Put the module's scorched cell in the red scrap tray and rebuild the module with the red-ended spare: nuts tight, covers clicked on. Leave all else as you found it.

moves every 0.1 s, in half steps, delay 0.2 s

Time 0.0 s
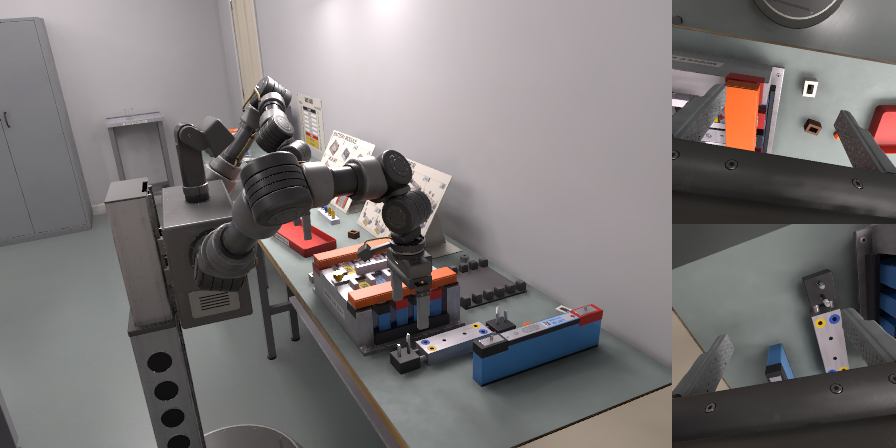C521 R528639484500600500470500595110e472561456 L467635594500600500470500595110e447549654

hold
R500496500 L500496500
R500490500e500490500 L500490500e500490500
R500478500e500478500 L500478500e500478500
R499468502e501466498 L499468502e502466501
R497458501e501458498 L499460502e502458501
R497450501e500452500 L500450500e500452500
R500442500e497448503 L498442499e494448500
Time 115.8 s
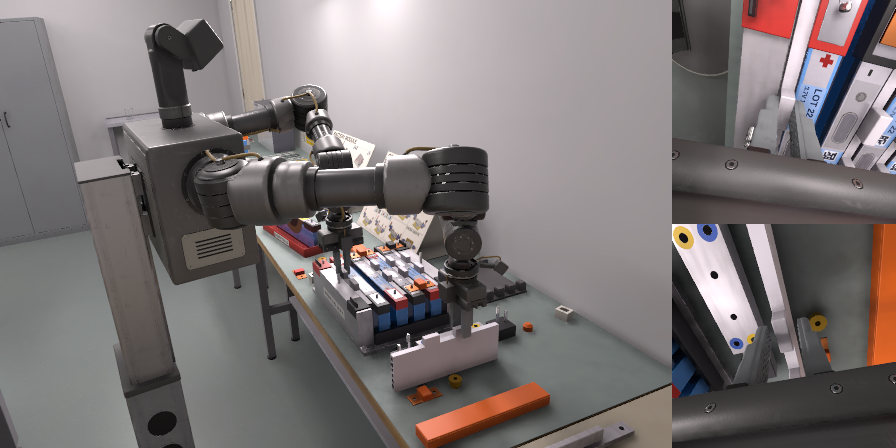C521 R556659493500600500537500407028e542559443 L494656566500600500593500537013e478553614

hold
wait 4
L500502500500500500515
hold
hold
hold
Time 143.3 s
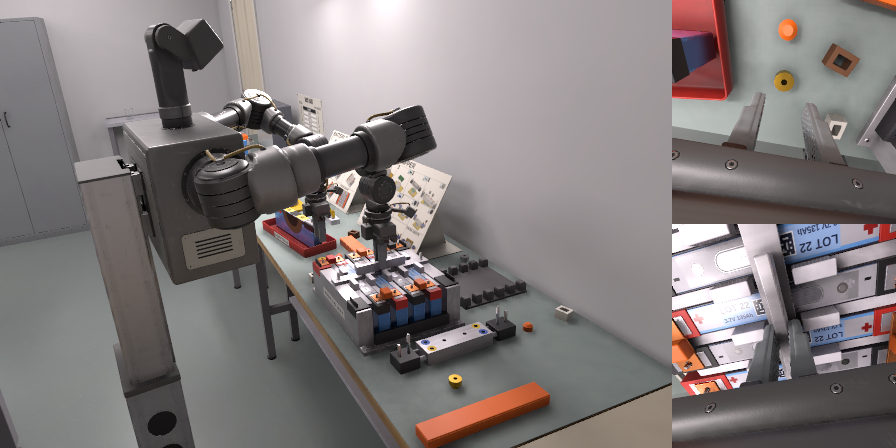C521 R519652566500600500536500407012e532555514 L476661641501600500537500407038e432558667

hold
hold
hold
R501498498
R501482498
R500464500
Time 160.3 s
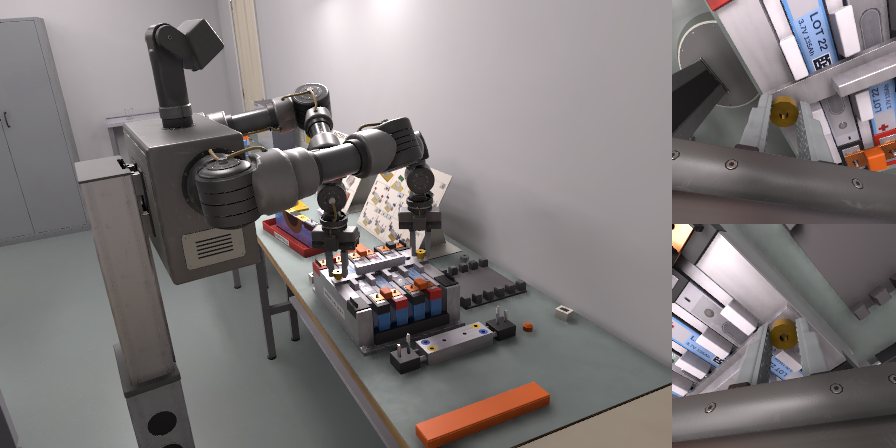C521 R547651577500600500597500474025e527562524 L491652555500600500593500462025e481550606

R499502502500620500500e500500500 L497500501500620500500
R499502502500620500500e498500499 L497500501500620500500
R499502502500620500500e500502500 L497500501500622500500
R499502502500620500500e498500499 L497500503500620500500
R499502504500622500500e500500500 L497500503500622500500e498490493
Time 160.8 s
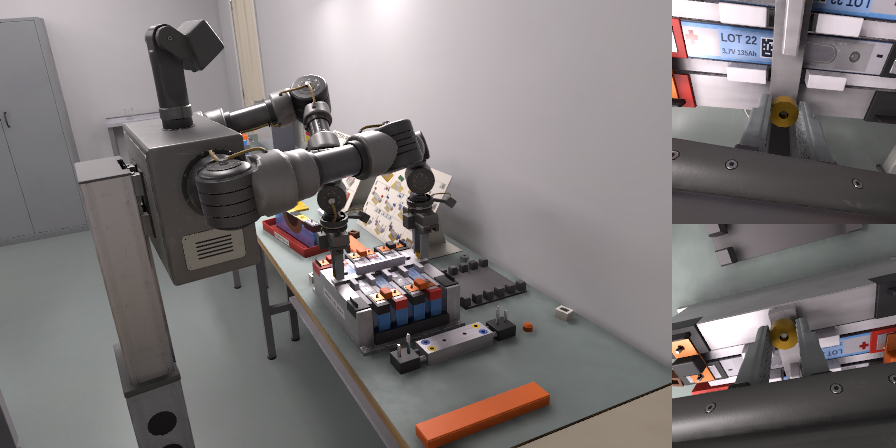C521 R547651577500600500537500407025e527563523 L491652555500600500524500403025e481545603

R499502504500620500500e500502500 L497500503500622500500e499498497
R499502504500618500500e498502499 L497500503500620500500
R499502504500620500500e499502502 L497500503500620500500e500504500
R499502504500622500500e500504500 L497500503500622500500
R499502504500622500500e502504501 L497500503500622500500
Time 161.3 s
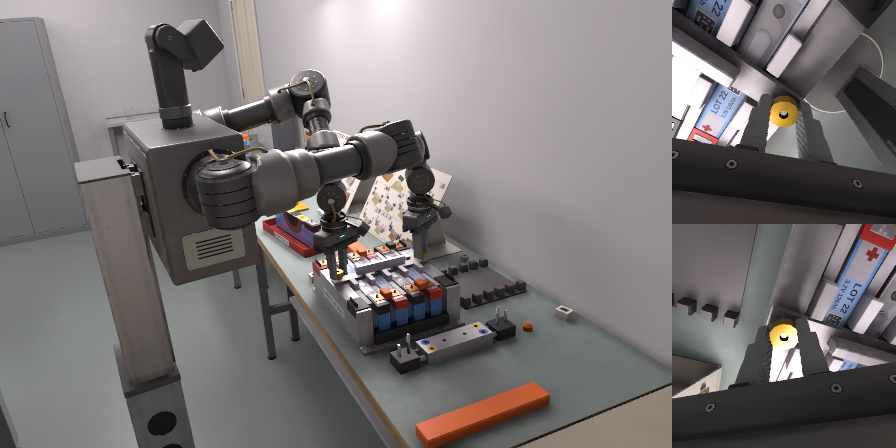C521 R547651577500600500440500420025e527563523 L491652555500600500429500430025e480542601

R499502504500618500500e499502504 L499500504500620500500e500504500
R499502504500620500500e497502501 L499500504500622500500
R500502504500622500500e499500504 L499500504500622500500e499502502
R500502504500618500500 L499500504500618500500e500506504
R500502504500598500500e497498503 L499500504500600500500
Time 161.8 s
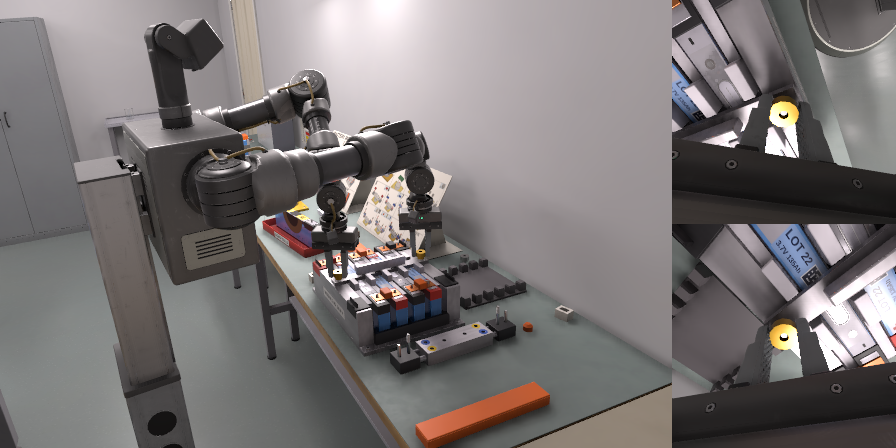C521 R547651577500600500402500520025e527563523 L491652555500600500407500536025e480542601

R500502504500572500511 L499500504500572500511
R500502504500540500500 L500500504500540500500
hold
hold
R501500498500496500500 L500498500500494500500
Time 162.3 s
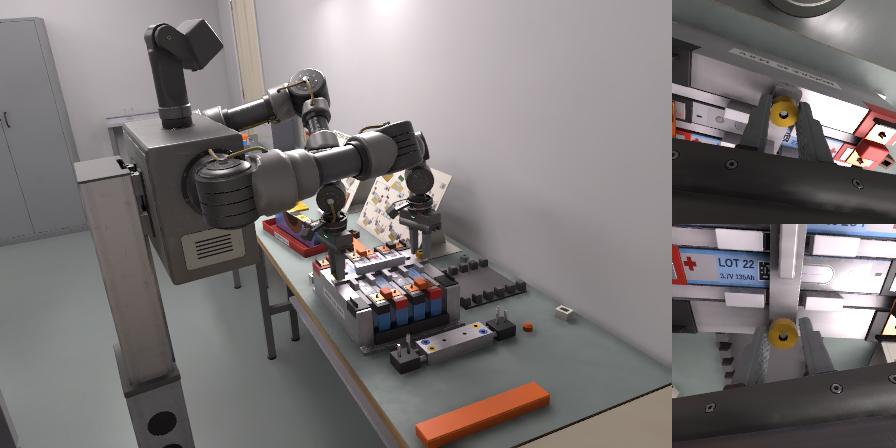C521 R547651578500600500440500580036e527564523 L491652555500600500456500590031e480542601

R499498497500470500500 L499498497500470500500
R499498497500440500500 L499500497500438500500
R500500500500410500500 L500500500500408500500
R502500501500390500500e496468505 L500500500500390500500
R499500502500382500500 L500500500502382501500
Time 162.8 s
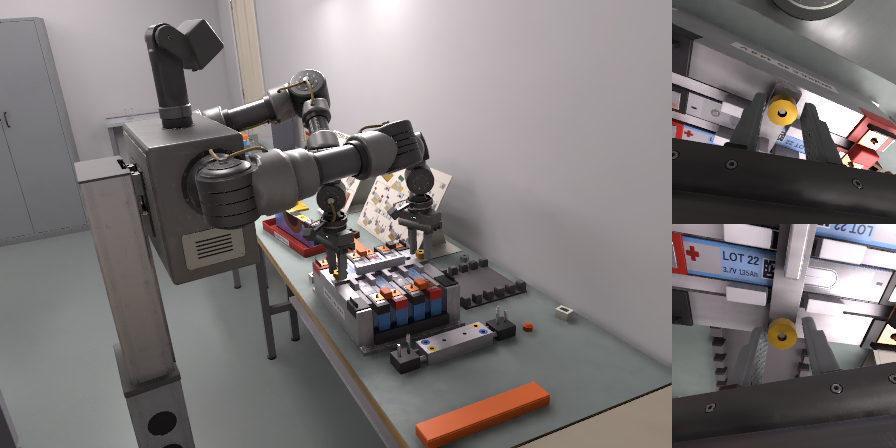C521 R547651578500600500426500568036e527563523 L491652555500600500440500580036e480543602

R500498500500380500500 L498500499502380501500
R498500499500378500500e497482501 L500500500501378498500
R501498498500378500500e501490498 L500500500501380498500
R500500500500378500500e500500500 L500500500500378500500
R500500500500378500500e503500497 L500500500500378500500
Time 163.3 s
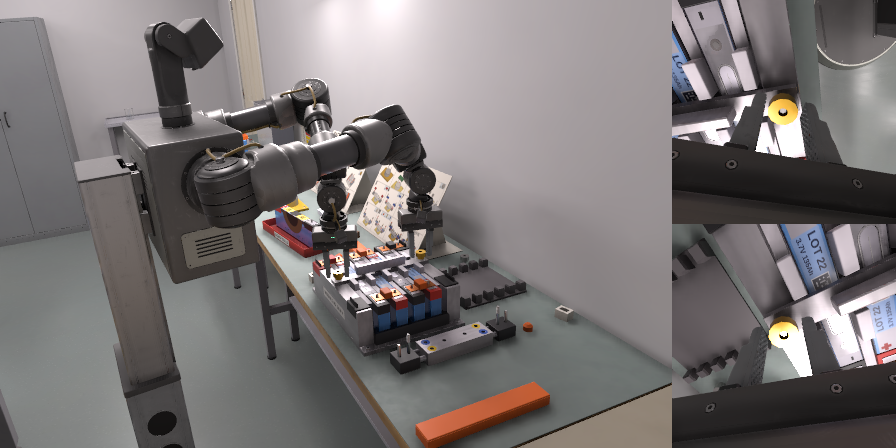C521 R547652578500600500403500476036e525556525 L491652555500600500400500493036e481548605

R500502500500378500500e503502497 L500502500500378500500
R500500500500378500500e500500500 L500500500500378500500
R500498500500380500500e500498500 L500500500500380500500
R499498502500378500500e500496500 L500500500500378500500
R500500500500380500500e500498500 L498500499500380500500
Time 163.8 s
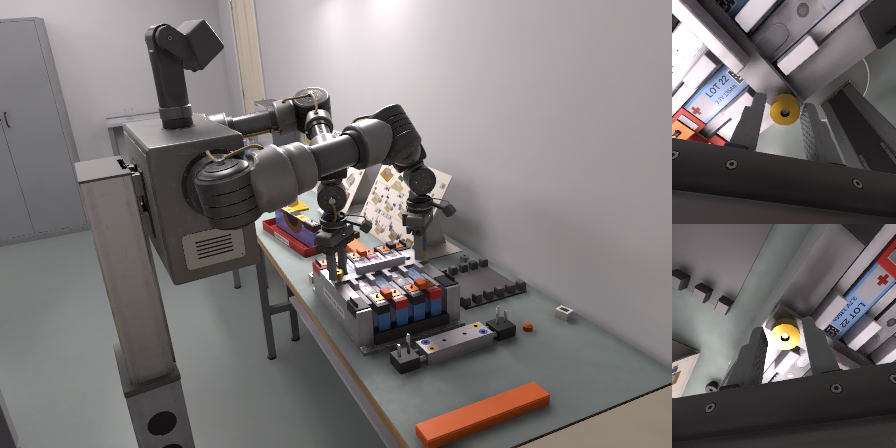C521 R547652577500600500472500404036e525556524 L491652555500600500456500410036e481554608

R500500500500378500500e500502500 L498500499500378500500e501498498
R500500500500380500500e503502497 L500500500502378501500
R500500500500380500500e501502498 L500500500502380501500e503502499
R500500500500378500500e501500498 L499500497500378500500e501508503
R500498500500380500500e500498500 L500498500500380500500e500492496
